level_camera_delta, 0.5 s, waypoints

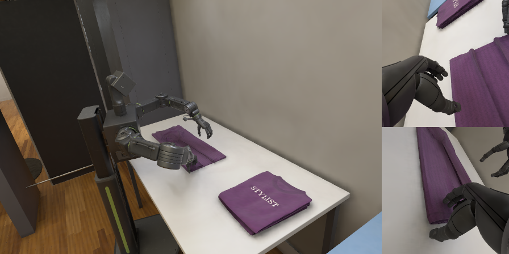R -100 777 1166, 2 99 10, 17 -10 98, 56, tips 13 5 105, 18 74 105, 3 74 105, -11 74 102, -22 74 92. L 1 689 1381, -1 100 1, -77 -1 63, 56, tips 12 -5 105, 18 -74 106, 3 -74 105, -11 -74 102, -24 -76 91. Base. Camera 804, -5 41 91, 99 12 0

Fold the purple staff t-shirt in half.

R499515499500500500501t500500500i500500500m500500500r500500500l500502500 L580543416500497500501t500500500i500501500m500500500r500500500l500500500 B500500500
